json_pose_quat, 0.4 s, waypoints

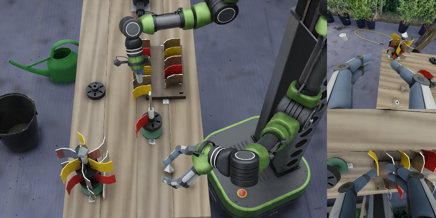R 505 -229 128, -11 -8 -99, -28 -96 11, 23, tips 0 -20 145, 12 20 147, -12 20 147. L 622 302 373, 78 -28 -56, -34 -94 0, 40, tips 0 29 145, 12 -28 147, -12 -28 147. Base. Camera 873 844 1543, -23 -52 -82, -91 41 -1
{"right": {"position": [0.505, -0.229, 0.128], "rotation": [0.046, 0.988, -0.142, -0.047], "gripper": 0.023, "thumb": [0.000, -0.020, 0.145], "index": [0.012, 0.020, 0.147], "middle": [-0.012, 0.020, 0.147]}, "left": {"position": [0.622, 0.302, 0.373], "rotation": [0.082, 0.870, -0.152, 0.461], "gripper": 0.040, "thumb": [0.000, 0.029, 0.145], "index": [0.012, -0.028, 0.147], "middle": [-0.012, -0.028, 0.147]}, "base": [0.000, 0.000, 0.000]}

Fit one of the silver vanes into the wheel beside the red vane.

{"right": {"position": [0.471, -0.261, 0.106], "rotation": [0.048, 0.981, -0.184, -0.045], "gripper": 0.024, "thumb": [0.000, -0.022, 0.146]}, "left": {"position": [0.622, 0.303, 0.373], "rotation": [0.084, 0.871, -0.152, 0.460], "thumb": [0.000, 0.028, 0.145]}}
